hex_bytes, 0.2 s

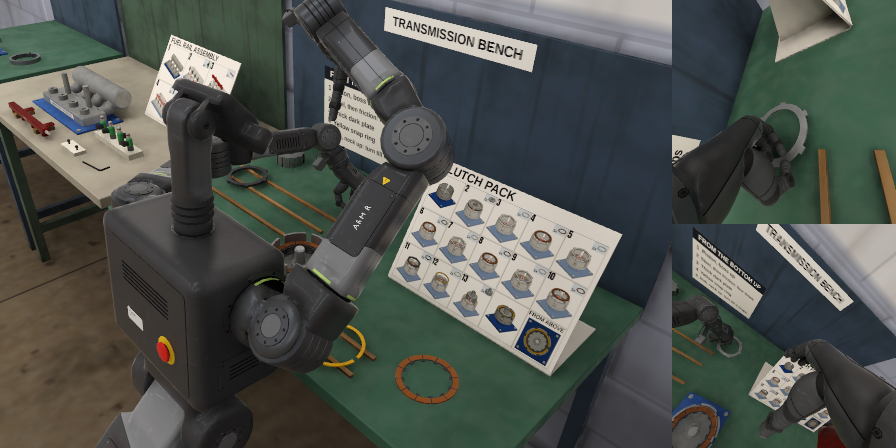R 45 441 1095, 0 100 -1, 72 1 69, 96, tips 15 -12 123, 21 106 124, 4 106 125, -13 107 122, -28 104 102. L 54 853 1367, -13 99 3, -96 -13 26, 1, tips 17 -34 107, 19 -55 108, 6 -44 64, -9 -41 58, -21 -41 52. Base. Camera 1713, 1 55 84, 100 -2 0

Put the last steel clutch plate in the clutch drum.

80580080080080080000080080080080080080080080080080080080080080080078F8F28197F68157A3FFF8008008008008008008017F37ED7F47F77EC800800800800800800
